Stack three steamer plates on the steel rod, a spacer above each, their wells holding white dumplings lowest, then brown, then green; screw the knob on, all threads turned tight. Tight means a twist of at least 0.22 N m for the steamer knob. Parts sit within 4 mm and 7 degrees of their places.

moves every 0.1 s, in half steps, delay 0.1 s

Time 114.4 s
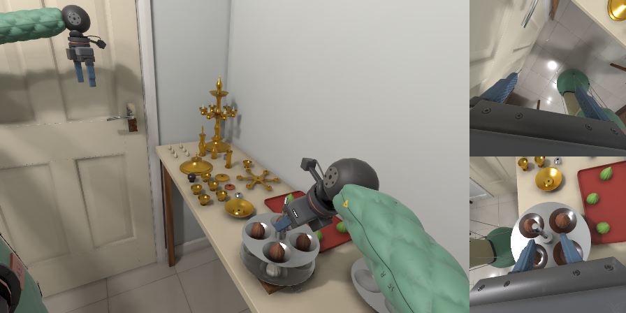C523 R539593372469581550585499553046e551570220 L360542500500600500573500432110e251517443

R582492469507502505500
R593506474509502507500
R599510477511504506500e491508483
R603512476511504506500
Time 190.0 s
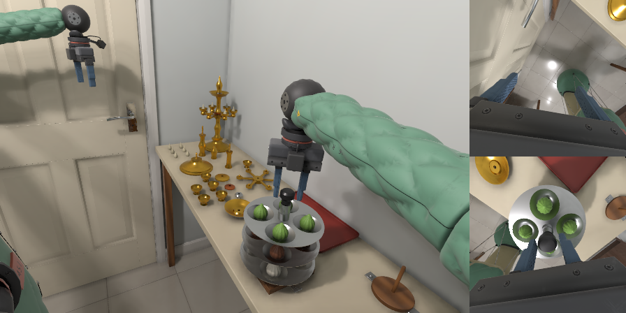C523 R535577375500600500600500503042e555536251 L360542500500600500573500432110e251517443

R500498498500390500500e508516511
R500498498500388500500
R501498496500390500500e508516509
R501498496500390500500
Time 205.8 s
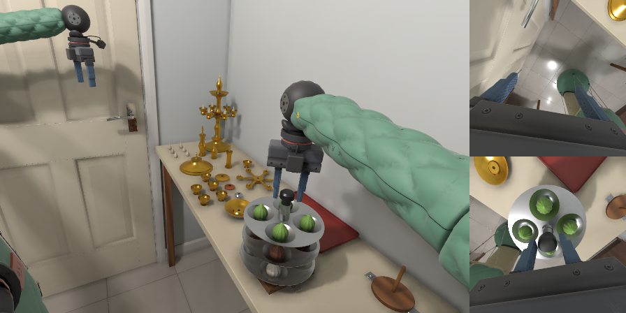C523 R535577375500600500600500501042e555536251 L360542500500600500573500432110e251517443

R499498496500434500500
hold
hold
hold
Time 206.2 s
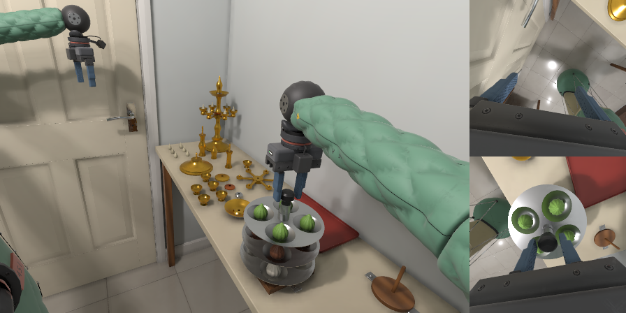C523 R535577375500600500595500530042e556538251 L360542500500600500573500432110e251517443

R502498498500500500460
R502498498500500500460
R500498498500500500461
hold
R502498498500518502500
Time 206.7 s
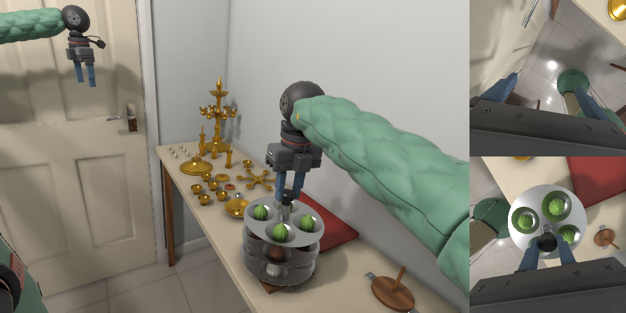C523 R535577375501600500595500530032e556538251 L360542500500600500573500432110e251517443

R502498498500556502500e496488503
R500498498502588500500
R499498496502598500500
R502498498502600502500e494484503
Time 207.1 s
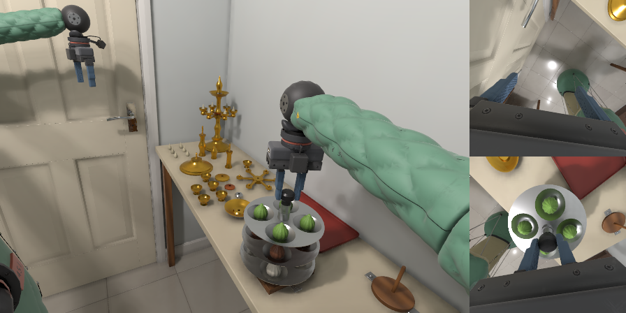C523 R534577375500600500599500486032e555536251 L360542500500600500573500432110e251517443

R502498498500600500500
R502498498502600500500
R502498498502600500500e494482503
R502498498500600500500
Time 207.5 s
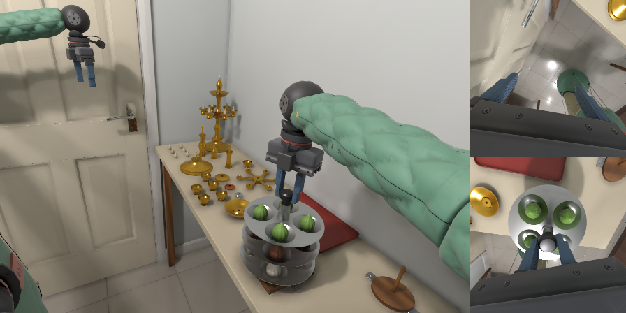C523 R535577375500600500564500423032e553532250 L360542500500600500573500432110e251517443

R501498496502600500500e492480501
R501498496502582500500
R501498496502546500500
hold
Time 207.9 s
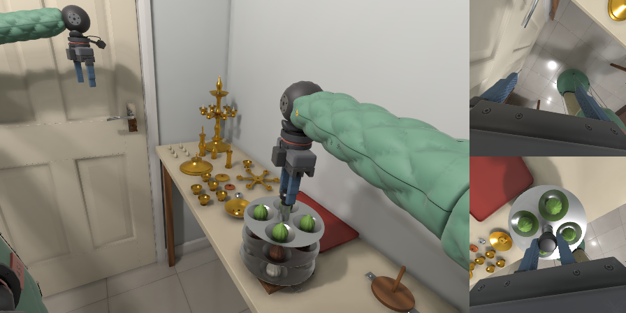C523 R534577375500600500508500400032e552529250 L360542500500600500573500432110e251517443

hold
R501498496500506500518
hold
hold
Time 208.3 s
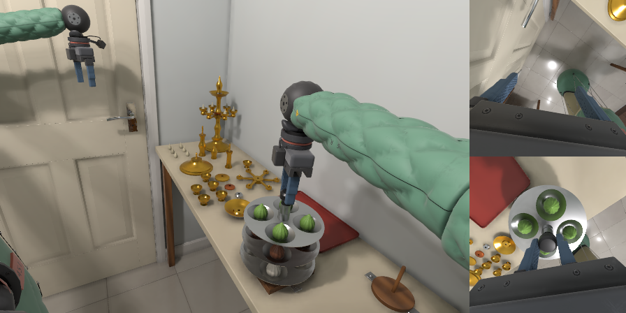C523 R535577375500600500506500400049e552529249 L360542500500600500573500432110e251517443

hold
R500494498
R498478498
R500456498
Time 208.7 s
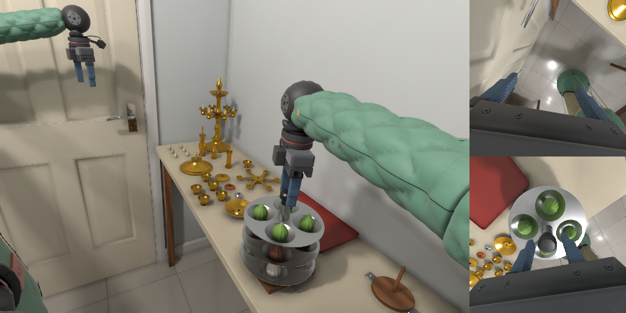C523 R535576375500600500504500400050e552528250 L360542500500600500573500432110e251517443

R500432498e489470508
R499414496
R499404496
R500404498
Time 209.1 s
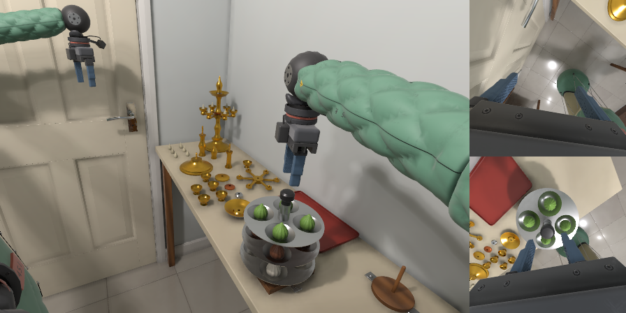C523 R535559375500600500504500400050e549522250 L360542500500600500573500432110e251517443

R500420498e488470514
R499442496e490474512
R501468496
R501486496
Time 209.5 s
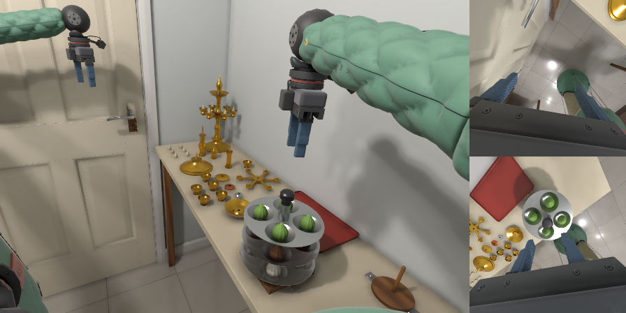C523 R534546375500600500504500400050e547517251 L360542500500600500573500432110e251517443

hold
hold
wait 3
R500500498
hold
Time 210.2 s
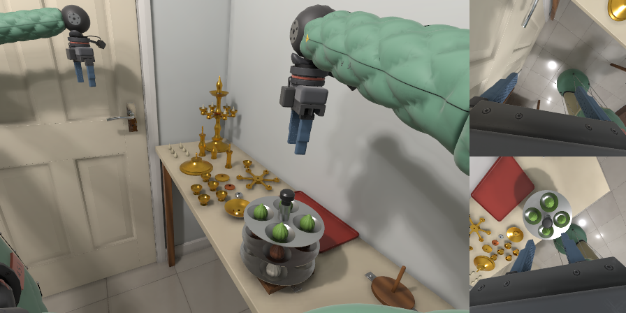C523 R535546375500600500504500400050e547517251 L360542500500600500573500432110e251517443

hold
R499498496
hold
hold
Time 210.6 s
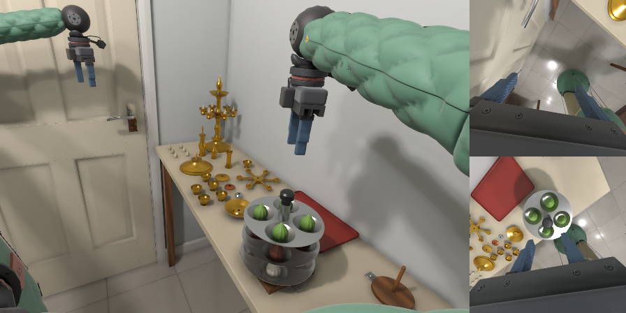C523 R534546375500600500504500400050e547517251 L360542500500600500573500432110e251517443

hold
hold
hold
hold
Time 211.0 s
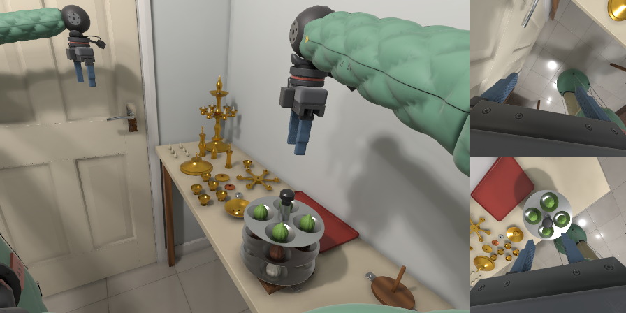C523 R534546375500600500504500400050e547517251 L360542500500600500573500432110e251517443

done
